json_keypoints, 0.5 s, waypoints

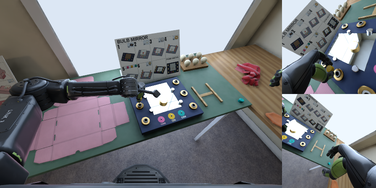R 357 -484 303, -1 1 -100, 98 19 -1, 45, tips 15 17 124, 24 77 125, 6 77 125, -10 40 66, -21 39 59. L 479 4 91, 0 1 -100, -97 25 0, 18, tips 15 -29 124, 23 -61 125, 7 -64 125, -10 -43 56, -22 -42 51. Base. Head 0 52. Camera 97 -2 610, 62 0 -79, 0 -100 0
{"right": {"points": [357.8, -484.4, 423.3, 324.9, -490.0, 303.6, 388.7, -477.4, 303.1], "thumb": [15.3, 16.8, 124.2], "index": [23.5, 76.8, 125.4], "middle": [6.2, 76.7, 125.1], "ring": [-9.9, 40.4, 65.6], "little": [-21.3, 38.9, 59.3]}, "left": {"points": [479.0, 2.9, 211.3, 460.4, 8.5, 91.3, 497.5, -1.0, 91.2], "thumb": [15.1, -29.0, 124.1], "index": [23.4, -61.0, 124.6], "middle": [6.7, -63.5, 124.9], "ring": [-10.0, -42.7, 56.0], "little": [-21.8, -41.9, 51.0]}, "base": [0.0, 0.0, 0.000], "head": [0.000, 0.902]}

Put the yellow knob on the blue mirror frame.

{"right": {"points": [357.8, -484.6, 423.1, 324.9, -490.1, 303.3, 388.7, -477.5, 302.9], "thumb": [15.4, 16.7, 124.2], "index": [23.6, 76.7, 125.3], "middle": [6.3, 77.0, 125.1], "ring": [-10.0, 40.3, 66.0], "little": [-21.0, 38.9, 59.4]}, "left": {"points": [421.4, -121.5, 217.4, 410.2, -117.7, 97.4, 432.4, -124.6, 97.4], "thumb": [15.7, -37.5, 122.1], "index": [22.6, -59.0, 123.6], "middle": [6.3, -58.2, 123.0], "ring": [-10.1, -43.0, 55.9], "little": [-21.1, -41.1, 51.5]}, "base": [-0.2, -0.1, 0.000]}
